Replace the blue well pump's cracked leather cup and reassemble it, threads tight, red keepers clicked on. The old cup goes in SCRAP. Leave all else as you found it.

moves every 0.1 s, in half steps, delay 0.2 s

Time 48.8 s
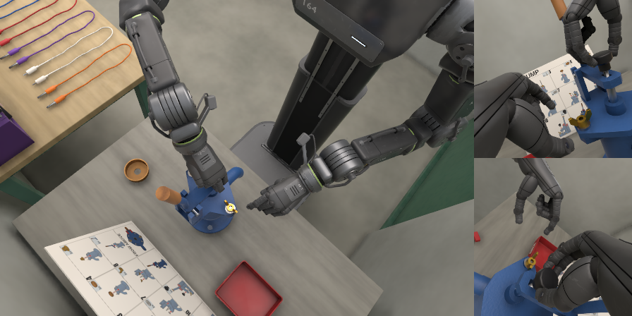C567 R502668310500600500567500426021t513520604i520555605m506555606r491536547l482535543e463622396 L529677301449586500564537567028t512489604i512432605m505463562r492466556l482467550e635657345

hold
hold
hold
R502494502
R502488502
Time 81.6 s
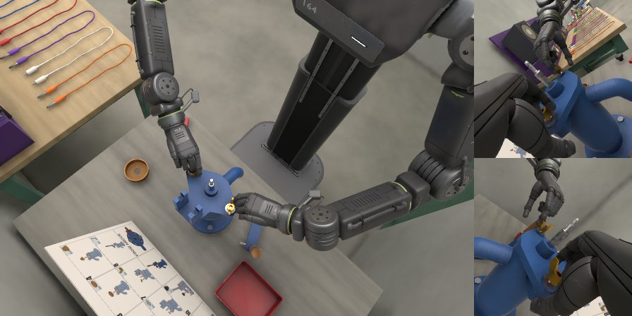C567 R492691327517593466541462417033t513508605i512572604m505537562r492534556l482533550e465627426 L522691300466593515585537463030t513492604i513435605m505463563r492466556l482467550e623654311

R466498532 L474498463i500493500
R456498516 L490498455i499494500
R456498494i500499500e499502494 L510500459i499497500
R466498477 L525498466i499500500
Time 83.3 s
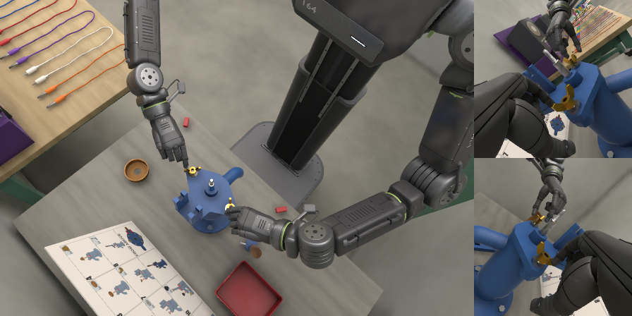C567 R483688330517594469542465416032t513508605i513571605m505537562r492534556l482533550e462623428 L518688291467593514586536464033t513492604i513429606m505463563r492466556l482467550e619652306

R518470479539506507500e468444433 L490484519496466475500
R519476475537512507500 L492488521495464473500
R519484475531518510500 L492486521495464473500
R521492475524524513500 L492488519495464473500
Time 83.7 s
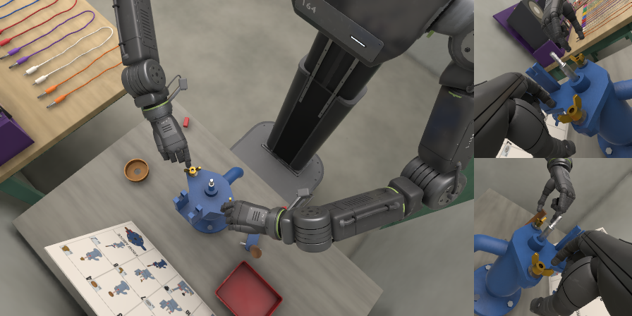C567 R485682328514598488542483411032t513508605i513571605m505537562r492534556l482533550e457613419 L517685294477597508595524478033t513492604i513429606m505463563r492466556l482467550e618653307

R522502478514530515500 L490488519495464473500e460518529
R520506479505532517500 L493488517495466475500e456516527
R517508483499526514500 L494490513495472481500e465510516
R512504488500518510500 L496492509497480485500e475502502
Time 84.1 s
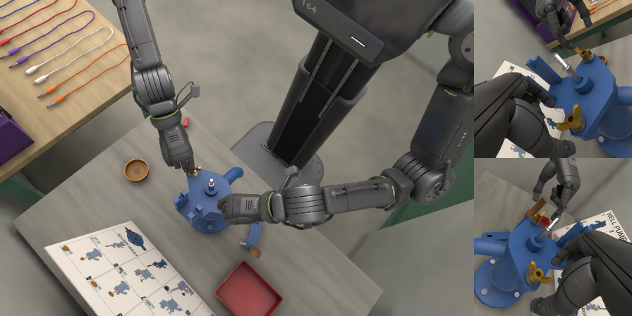C567 R488681324506600500530498405032t513508605i513571605m505537562r492534556l482533550e457614413 L515683296492600502600508497033t513492604i513429606m505463563r492466556l482467550e612656311

R508500491501510506500 Le487500495
hold
R502500498500502502500
hold
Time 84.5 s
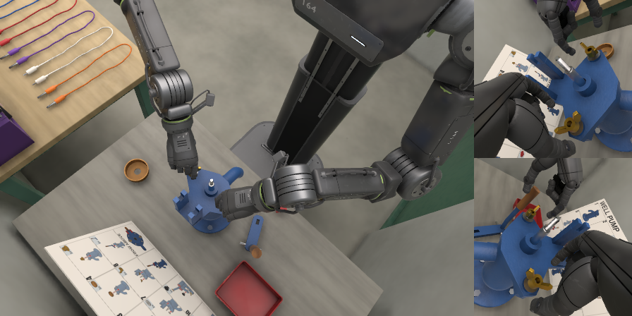C567 R489682322501600500520500402032t513508605i513571605m505537562r492534556l482533550e458616411 L515682298500600500600500508033t513492604i513429606m505463563r492466556l482467550e609656311

hold
hold
hold
hold
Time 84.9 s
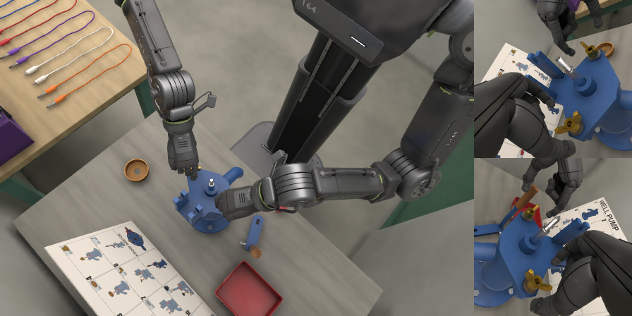C567 R489682322500600500520500402032t513508605i513571605m505537562r492534556l482533550e458617411 L515682298500600500600500508033t513492604i513429606m505463563r492466556l482467550e609656311

Lt500502500i500497500m500500503
Lt500508501i502492501m499499517
Lt500514500i504485500m499481535
Lt500516498i505485498m500454538
Lt500511498i505490498m501454525
Lm501465509
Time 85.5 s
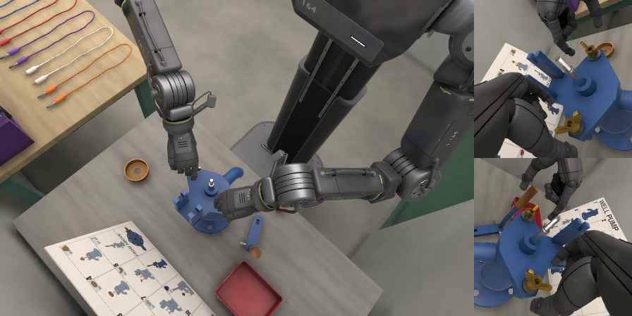C567 R489682322500600500520500402032t513508605i513571605m505537562r492534556l482533550e458617411 L515682298500600500600500508052t512502605i515418606m504457589r492466556l482467550e609656311

Lm501483500
Li501500500
hold
Rt500499500i500501500m500500501 Lm500499500
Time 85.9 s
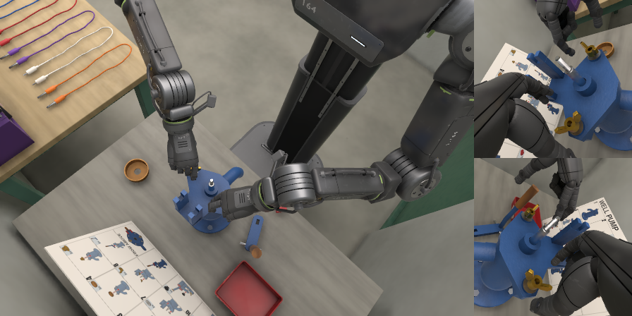C567 R489682322500600500520500402032t513508605i513571605m505537562r492534556l482533550e458617411 L515682298500600500600500508080t512510603i519411604m505412606r492466556l482467550e609656311

Rt500495500i502506501m500501510
Rt500489500i504512500m499508527
Rt500485499i505513499m499532539
Rt500486498i505512498m500550532
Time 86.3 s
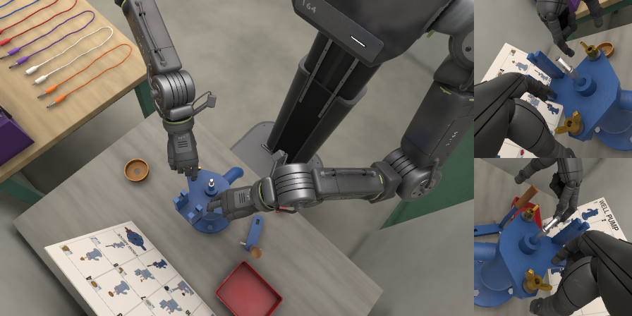C567 R489682322500600500520500402040t513504605i514577606m505537573r492534556l482533550e458617411 L515682298500600500600500508080t512510603i520411604m506410605r492466556l482467550e609656311

Rm501545516
Rt500495499i502505499m501523502
Ri501502500m501510500
hold
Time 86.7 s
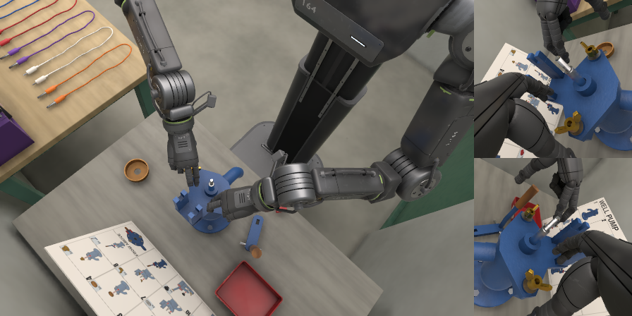C567 R489682322500600500520500402080t513490603i519589604m505586605r492534556l482533550e458617411 L515682298500600500600500508080t512510603i520411604m506410605r492466556l482467550e609656311

Rm500503500
hold
R504504501500502500500t500504501i500496501m500495499 L502502502500496500500t500491501i500504501m500504500
R506518499500506500500t500510501i500490501m500490500 L499510504500490500500t500486501i500510501m500510500
R509530498500508500500t500511501i500488501m500487500 L499518506500484500500t500485501i500512501m500512500
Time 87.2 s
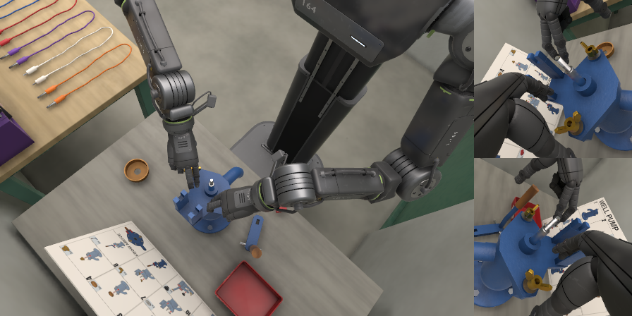C567 R489682322500600500520500402080t513490603i520588605m505589605r492534556l482533550e458617411 L515682298500600500600500509080t512509604i520412605m506411605r492466556l482467550e609656311

R507534497t500513500i500488500m500487500 L497526506500486500500t500488500i500512500m500512500
R504528499t500512500i500489500m500488500 L497526506500488500500t500488500i500511500m500512500
R502520500t500513500i500489500m500488500 L499524504t500486500i500511500m500512500
R502512500t500514500i500489500m500488500 L502520502t500492500i500511500m500512500
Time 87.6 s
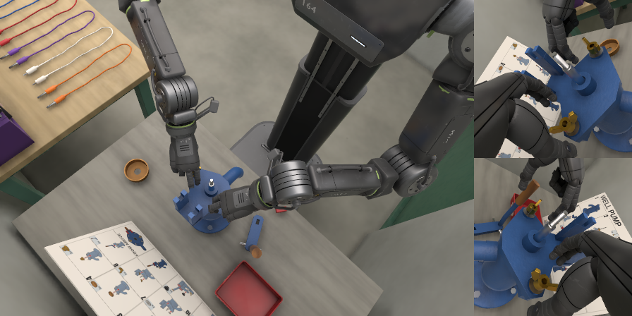C567 R490687321500600500516500401055t513505604i519573605m505573605r492534556l482533550e460620410 L514686298500600500599500516052t512492605i520427606m505426605r492466556l482467550e609658315

Rt500512500i500489500m500489500 L502514500t500495500i500511500m500511500
Rt500504500i500499500m500499500r500500499l501500499 L502508500t500497500i500505500m500505500
Rt500498500i500499500m500499500l501500500 L502504500i500504500m500504500
Rt500502500i500497500m500498500 Lt500499500
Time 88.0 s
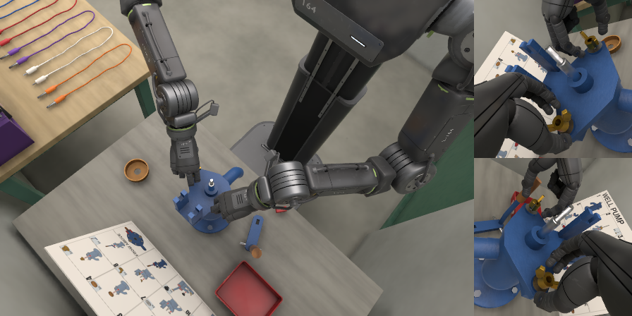C567 R490689321500600500516500401030t513518605i520561606m505561605r492534556l482533550e460621410 L514689299500600500598500518031t512483605i520439606m505439605r492466556l482467550e609658316

Rt500505499i500495499m500496499 Lt501495499i500505499m500504499r500500499l501500499
Rt500501500i500498500m500499500 Lt500497500i500504500m500504500l501500500
Rt500504500i500495500m500496500 Lt500496500i500505500m500505500
Lt500497500i500504500m500504500
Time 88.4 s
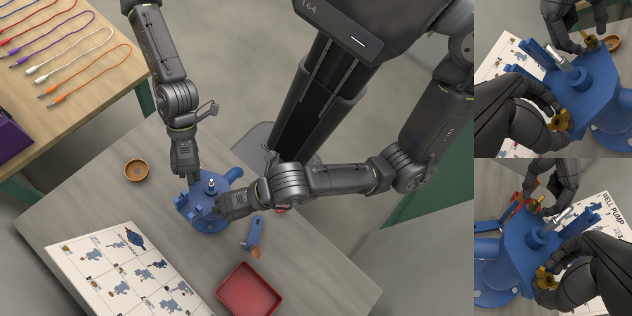C567 R490689321500600500516500401026t513520604i519559605m505559605r492534555l482533550e460621410 L514689299500600500598500518023t513479604i520443605m505443605r492466555l482467550e609658316

Rt500504500i500495500m500496500 Lt500496500i500505500m500505500
Rt500504500i500494500m500495500 Lt500496500i500505500m500505500
Rt500504500i500495500 Lt500496500i500505500m500505500
Rt500504500i500494500m500496500 Lt500498500i500506500m500505500
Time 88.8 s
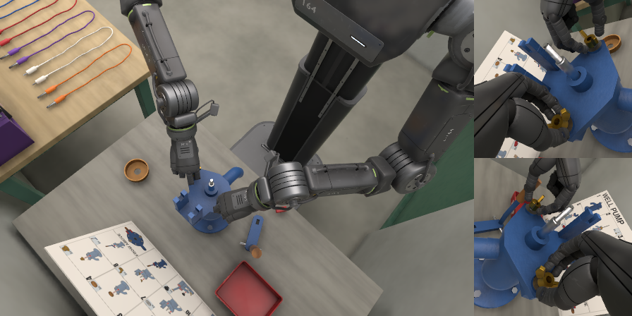C567 R490689321500600500516500401018t513523604i520554606m505555605r492534555l482533550e460621410 L514689299500600500598500518014t513475604i520449606m505448605r492466555l482467550e609658316

Rt500504500i500494500m500495500 Li500502499m500501499
Rt500499500i500499500 Lt500492497i499503498m500503498r500500499l500500499
Ri500500499m500495500 Lt501486495i499505497m499505496r500500497l500500498
Rt500507498i499495498m500499499 Lt501484495i499506498m499507497
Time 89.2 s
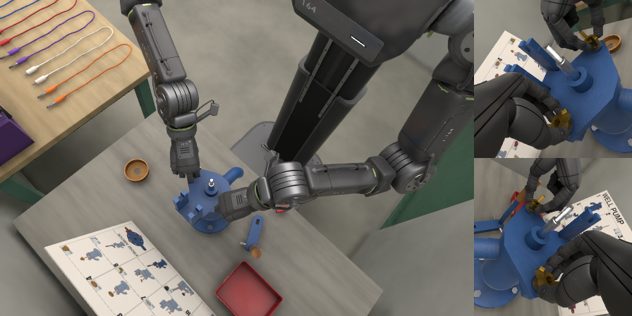C567 R490689321500600500516500401012t513524605i520549606m505550606r492534555l482533550e460621410 L514689299500600500598500518012t513475605i520451605m506449605r492466555l482467550e609658316

R502500502t501513497i499492498m500497498r500500498l500500498 Lt501486496i499507498l500500498
Rt501514496 Lr500500498l501500498
Rm500496498r500500497 Lr500500498
Rm500495498l501500498 Lr500500498l501500498
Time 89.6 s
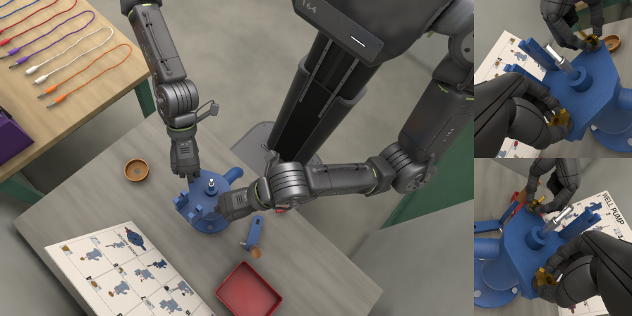C567 R490689321500600500516500401010t513526604i520549606m505550605r492534554l482533549e460621410 L514689299500600500598500518010t513473604i520451605m505450605r492466552l482467547e609658316

Rr500500498
Ri498492497r500500498l501500498 Lr500500498l500500498
Rr500500498l500500498
Rm499494497r500500498l500500498
Rt501513496r500500498l500500498 Lr500499498l500499499
Rr500501498
Rl500501499
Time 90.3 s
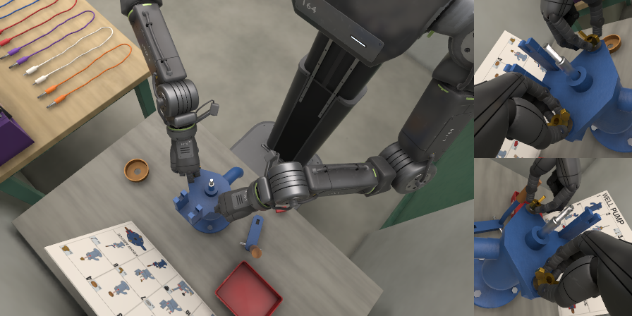C567 R490689321500600500516500401010t513526604i520548606m505550605r492533549l482533545e460621410 L514689299500600500598500518010t513473604i520451605m505450605r492466548l482466544e609658316

Rt502514496l500501499
Rr500501499
R502496500i498492497l500501499 L502496500r499499499l500499499
hold
R502494500500498500500t502515495i498491497m500494497r499501499 L502494500500498502500
R502496502502470500500 L502496500500470500500
R504498503502432500500 L502498500500434500500e483520560
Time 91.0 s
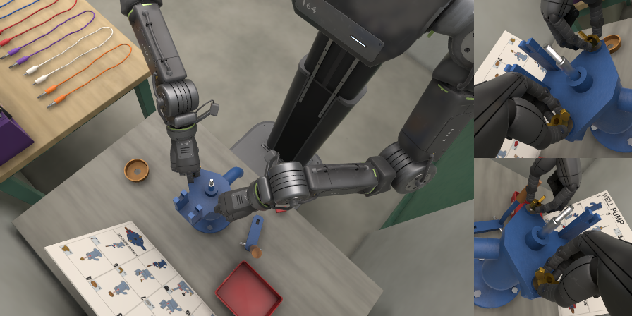C567 R490689321500600500516500401010t513526604i520548606m505550605r492535548l482535543e460621410 L514689299500600500598500518010t513473604i520451605m505450605r491465547l482465543e609658316

R500500502500404500500 L502498502500404500500e474520562
R498498502500394500500 L501498504500392500500e465516559
R498494500496410499500 L502496502498406502500
R500490498496440499500 L502494502498440502500
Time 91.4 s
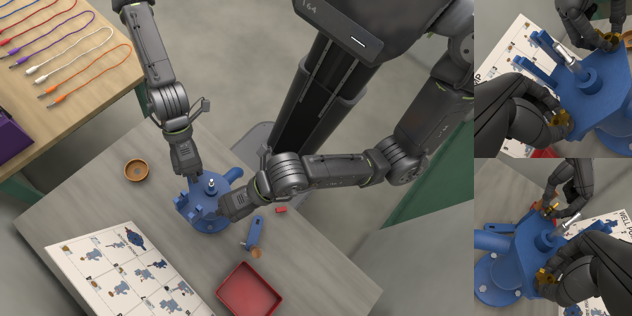C567 R491689322500600501550501414009t512527604i520548606m505551605r491536547l482535543e457613403 L514689298500600501586499551009t513473604i521451605m505451605r491465547l482465543e606661324

R502490500 L500492502498470500500
R502490500 L500492502
L502494500
hold
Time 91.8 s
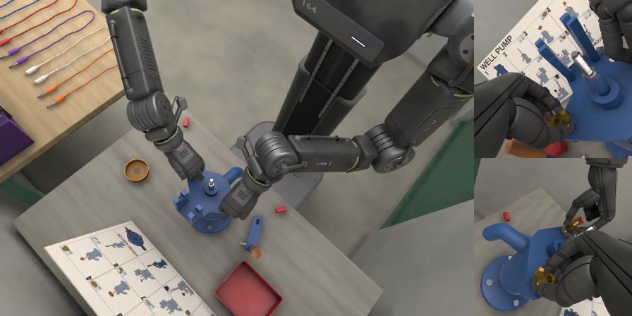C567 R490688321500600500576500435009t513527604i520549606m505550605r491536547l482535543e458613400 L514688299500600500564500576009t512473604i521451605m505450605r491465547l482465543e602662329

Li498508497r500499500
hold
hold
R502492502 L500492502e489504526
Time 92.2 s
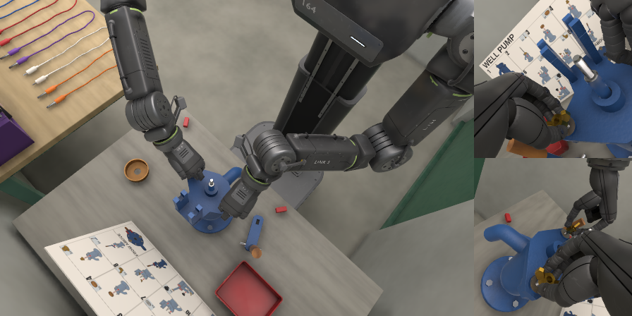C567 R490687321500600500576500435009t513527604i520549606m505550605r491536547l482535543e458613400 L514687298500600500564500577009t512473604i521451605m505450605r491464547l482465543e602662329

R502486502 L502486502500502502500e483506546
R503478507500506498500 L509480504500508502500e492504545
R505476515501512496500 L519480508500516500500e507502526
R509478526499522494500 L531486510500526500500e533500498
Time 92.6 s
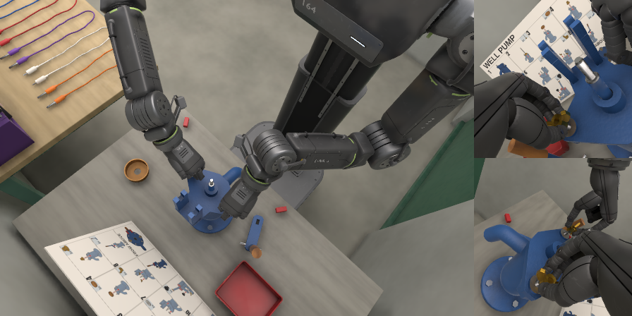C567 R490686321500600500576500435008t513527604i520547606m505551605r491536547l482535543e457612401 L514686299500600500564500577009t512473604i521451605m505450605r491464547l482465543e601663334

R512484535499530492500 L540494514500536500500e557498468
R515488541498534487500 L546500515500544500500e572492450
R516490546497536485500 L550502517500548500500e581486438
R516492548495536483500 L550502517500550500500e580480440
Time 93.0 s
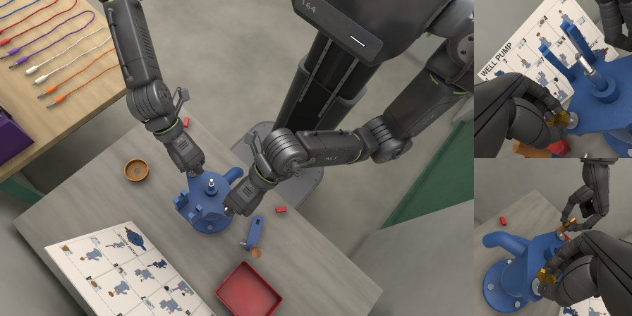C567 R491683325503600499567497426008t513527604i520547606m505551605r491536547l482535543e455609408 L518684300500600500575500566009t512473604i521451605m505450605r491464547l482465543e608662332

R513494549493536482500 L552502518500550500500
R513496549491536482500t500514496i499493497m500492497 L552502518500550500500
R515496550491536482500 L550504517500548500500
R516498548489536484500 L550504517500548500500
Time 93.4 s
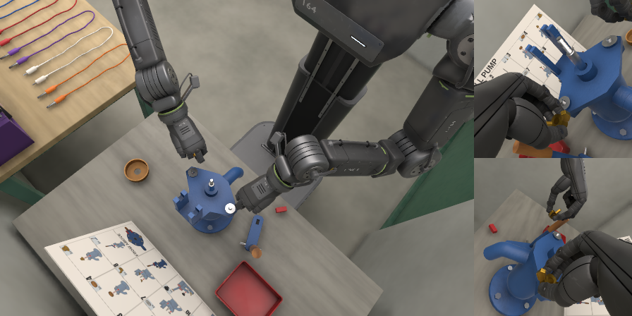C567 R493682333512599495550489414008t513527604i520547606m505551605r491536547l482535543e455609419 L526685303500600500590500543009t512473604i521451605m505450605r491464547l482465543e621659323

R518502548489534484500 L548508517502546500500t503487496i497508497
R518514546488532486500 L545524519502542500500
R519526542490530488500 L541544522502534500500
R521548539491524492500 L534572525500524500500
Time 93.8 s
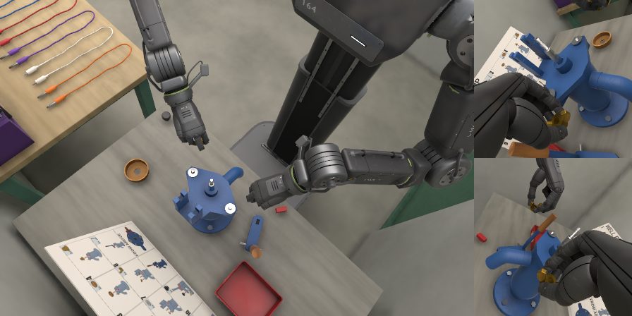C567 R496682340519597486530480407008t513528604i520546605m505551605r491536547l482535543e458612432 L534686306500600500599500517009t513473604i520451605m505450605r491464547l482465543e631653316

R522570535495518495500 L529596528500514500500
R525594529498512500500 L525616529500508500500
R528610523504510503500 L523628531
R531622520509510508500 L520634532
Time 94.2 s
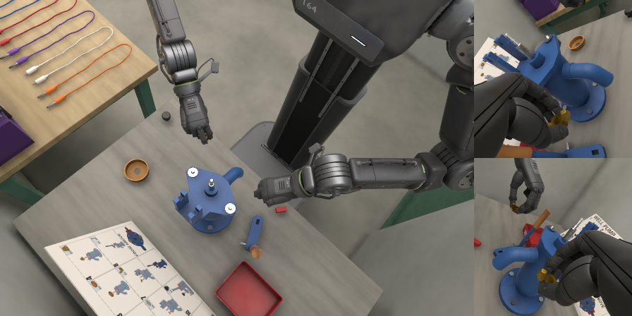C567 R499690346522595479517475405008t513528604i520546605m505551605r491536547l482535543e465621440 L539698310500600500600500504010t513473604i519451605m505451605r491464547l482465543e637652318

R531628518514510513500i499495498 L522634533
R531630518519512518500 L521628530
R532626516523516520500 L517618528t501486495i499508497
R530618514528518523500 L512600523
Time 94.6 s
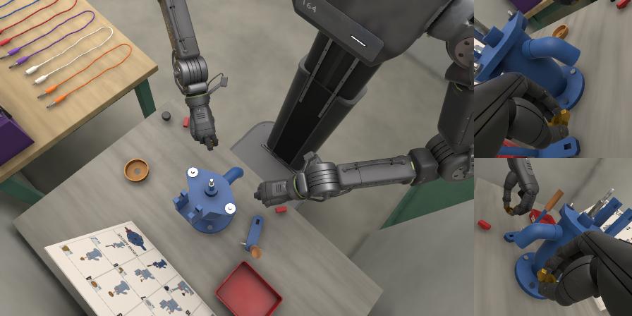C567 R503710349517597483513480403007t513528604i520546605m505551605r491536547l482535543e476636440 L542720315500600500600500503010t513473604i519451605m505451605r491464547l482465543e636654323

R526608511530518526500 L509580516
R521592508523514520500 L506560509
R515578507 L503546505
R509560504 L502532500
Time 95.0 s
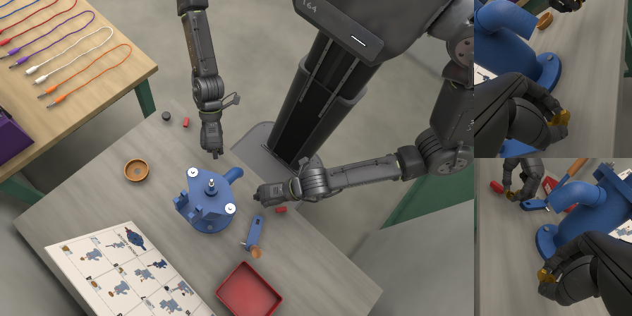C567 R507730352504600496505496400007t513528604i521545605m505551605r491536547l482535543e490649437 L544736318500600500600500503009t513473604i520451605m505451605r491464547l482465543e631657326

R504546503i498496499m499491496 L502522500
R502532502
R500520500t500510497i499497499m500493497 Lt501490497i499506498m500504498
R502510500t500503499i500498499m501498499 Lt500497499i500502499m500501499
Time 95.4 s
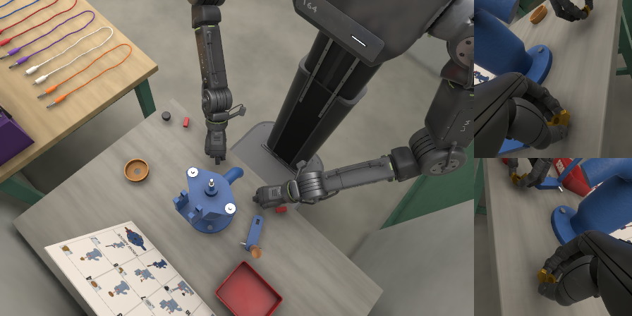C567 R508740352500600500503500400008t513528604i520546605m505551605r491536547l482535543e496653435 L544742318500600500600500503009t513473604i520451605m505451605r491464547l482465543e629657326

Rt500499500i501500499m501500500 Lt500501500i500499500m500499500
Rt500499500i500501500m500501500 Lt500501500i500499500m500499500
Rt500498500i500502500m500502500 Lt500502500i499498500m500498500
Rt500498500i500503500m500503500 Lt500502500i500498500m500498500
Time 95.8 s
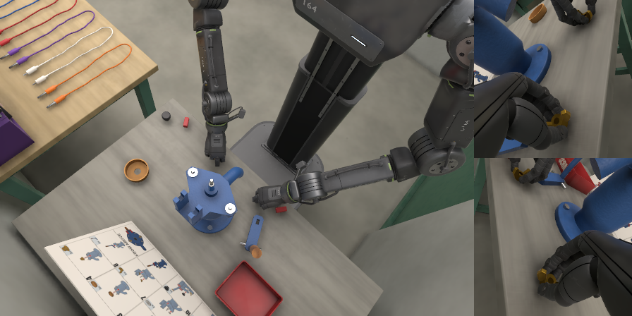C567 R508742352500600500503500400010t513526605i521546605m505552605r491536547l482535543e496653434 L544742318500600500600500503012t512474604i520450605m504449605r491464547l482465543e629657326

Rt500495500i500508500m500506500r500499501l500500501 Lt500506500i500493500m500493500r500501501l500501501
Rt500491500i500513500m500509500r500498503l500499503 Lt500508500i500490500m500491500
Rt500493500m500507500r500499505 Lt500506500r500502505l500502504
Rl501498504 Lm501495500r500501504
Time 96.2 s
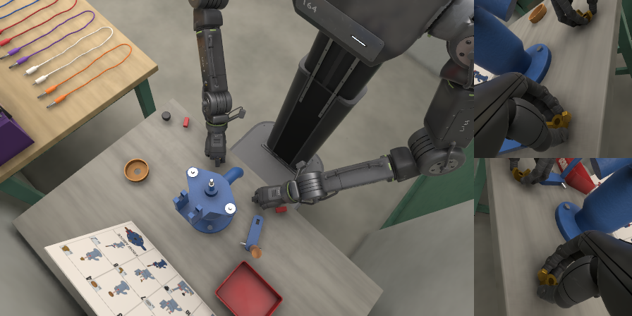C567 R508742352500600500503500400018t513523605i521552605m505556605r491535548l482535543e496653434 L544742318500600500600500503020t512478604i520445605m505445605r491465547l482465543e629657326

Ri499503500r500500502l500500503
Rr500500502 Lr500500502l501501502
Rl500500501 Ll501501502
Rr500500502l501500501 Lr500500502
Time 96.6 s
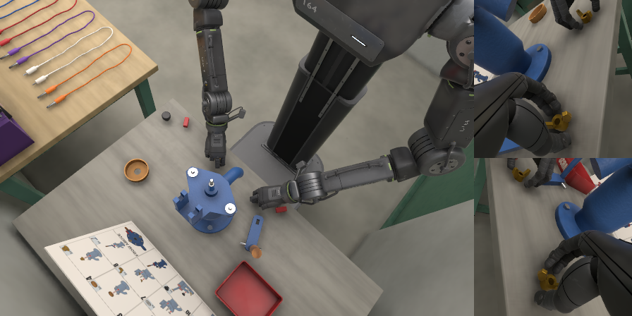C567 R508742352500600500503500400032t513517605i520561605m505562605r491534553l481534548e496653434 L544742318500600500600500503032t512483604i520438605m505438605r492466552l482468547e629657326

Lr500500502
Rr500500502l501500501 Ll500500501
Lr500500502
hold
Rl500499501 Ll500499501
hold
hold
L500500502
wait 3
R502486500 L500488502
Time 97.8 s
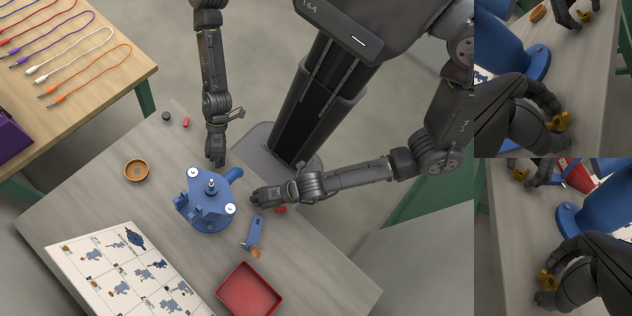C567 R508742352500600500503500400032t513517605i520561605m505562605r491534555l482532550e496653434 L544742318500600500600500503032t512483604i520438605m505438605r492466555l482467550e629658326

R502474500e484490507 L500478500
R502474502 L500478500e509490471
R500484502 Le503482440
L502494500e493476417
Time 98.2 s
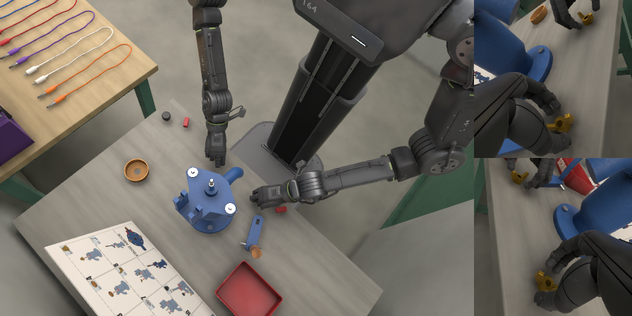C567 R509739352500600500503500400032t513517605i520562605m505562605r491534555l482532550e495652435 L544740318500600500600500503032t512483604i520438605m505438605r492466555l482467550e630657325

Le486472412
Le477470414
Le472470418
Le465468422
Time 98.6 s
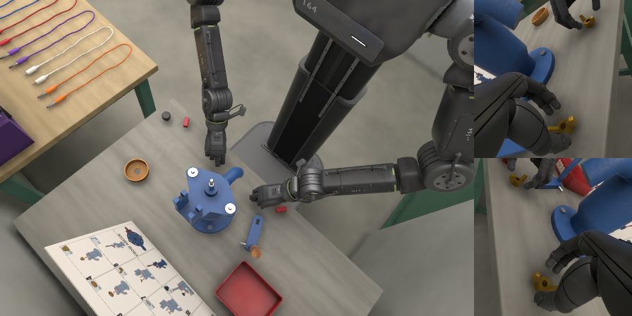C567 R508738352500600500503500400032t513517605i520562605m505562605r491534555l482532550e494652435 L544739318500600500600500503032t512483604i520438605m505438605r492466555l482467550e628653312

Le460468428
Le454466430
Le449466434
Le442466439
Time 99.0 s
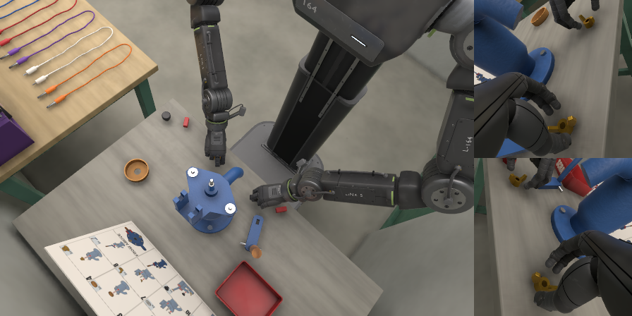C567 R508738352500600500503500400032t513517605i520562605m505562605r491534555l482532550e494652435 L544739318499600499600501502032t512483604i520438605m505438605r492466555l482467550e623648301

L502498502e436464441
Lt500501500i500499500m500499500e429462446
R500478500t500494500i500506500m500506500 L502482500502498500500t500507500i500493500m500494500e440458448
R496444499500498500500t500489500i500512500m500511500 L503454496502494500500t500508500i500492500m500492500
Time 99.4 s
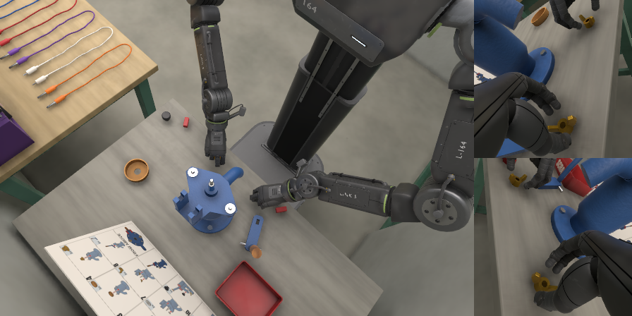C567 R508738352500600500503500400032t513517605i520562605m505562605r491534555l482532550e494652435 L544739318499600500600501502032t512483604i520438605m505438605r492466555l482467550e613643291

R489408496500494500500t500484500i500516500m500516500 L501430492504486501500m500494500
R479384492500488500500t500482500i500518500m500518500 L498418487504472503500
R472370489500484500500 L495418483504462503500
R468364488500482500500 L493420480503456505500e527476485
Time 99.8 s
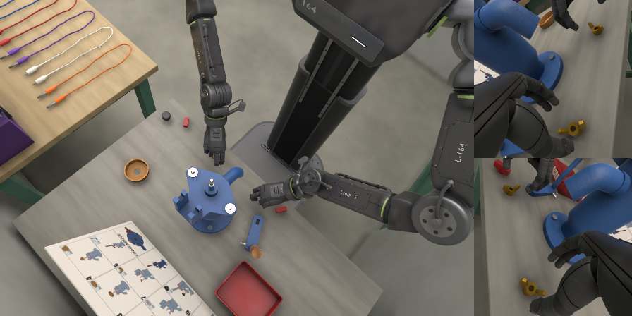C567 R507727351500600500505500400063t512501605i520578605m505578606r491534555l482532550e488647438 L544730317498600501600501509047t512490604i520431605m506431605r492466555l482467550e611636284

R464362487500480500500 L494424479502452502500e523480488
R464362487500480498500 L493426480500452502500e516484491
R464360485500480498500 L493430480500452500500
R464362483500480500500 L493430480500452500500
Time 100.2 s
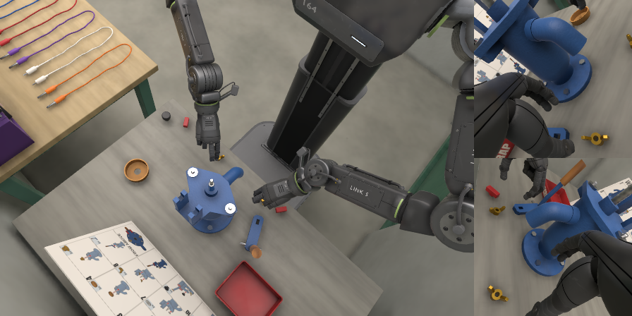C567 R501705349499600499515499401077t512494605i520585605m505585606r491534555l482532550e475635439 L543717314496600502594503535047t512491604i520430605m506431605r492466555l482467550e615632282

R466370477500478502500 L495432481498450498500
R465384467499474504500 L495432483499450496500
R466404451497470506500 L495434483499452494500e481494492
R467426437494466509500 L490436488503456492500e435462468
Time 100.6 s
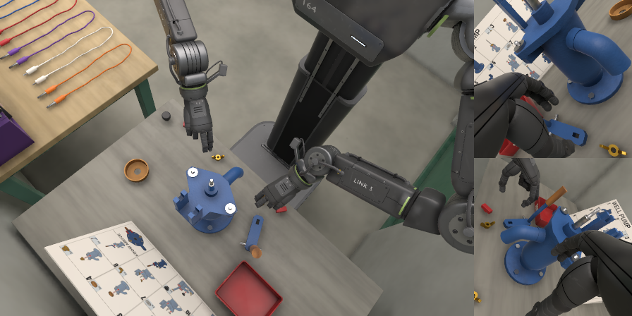C567 R495683345499600499527500404077t513494605i520585605m505585606r491534555l482532550e465624437 L541706310497600500581502559047t512491604i520430605m506431605r492466555l482467550e616631281

R468446429494466511500 L480442511509462496500e352406442
R474462432494468509500 L483452515509470496500e275340442
R476472441494472509500 L500456480499470492500e260300466
R479478449495474507500 L510460455492470488500e332332487
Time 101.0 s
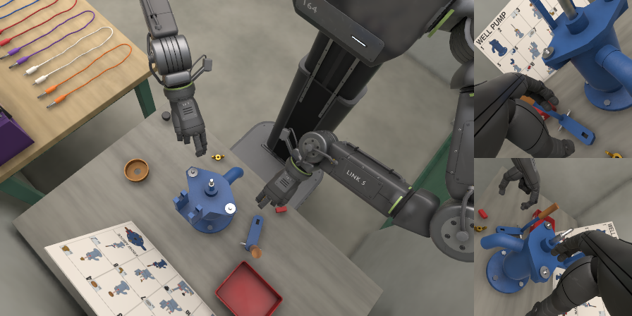C567 R489673334494600496545499411077t513494605i520585605m505585606r491534555l482532550e461621427 L538696312498600505566497575047t512491604i520430605m506431605r492466555l482467550e598620274

R480478445492472509500 L507456450494466491500e415390499
R479470429492466513500 L493452470501462494500e470440498
R482470411491464515500 L479456484508458499500e486466499
R488474398491466515500 L461464491511458506500e489484502
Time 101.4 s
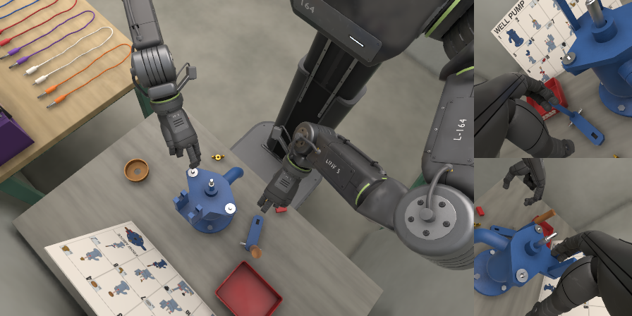C567 R485670325490599491559498419077t513494605i520585605m505585606r491534555l482532550e459620418 L539690306502600503551496586047t512491604i520430605m506431605r492466555l482467550e577599272

R505488393494474511500 L450476497514462515500e491494502
R526500391495484507500 L440486503514468525500
R540508404497492504500 L442492508514474533500
R542508424 L443496510513480539500
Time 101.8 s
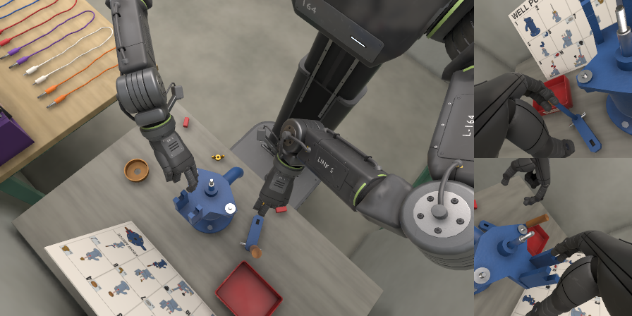C567 R485667307486598486572500430077t513494605i520585605m505585606r491534555l482532550e461620401 L531685305494599510531492595047t512491604i520430605m506431605r492466555l482467550e576597272

R531506451 L450498509512484543500e522542500
L452500509510488547500e531550500
L455500510507492548500e543560500
L460502509505498550500e550566503
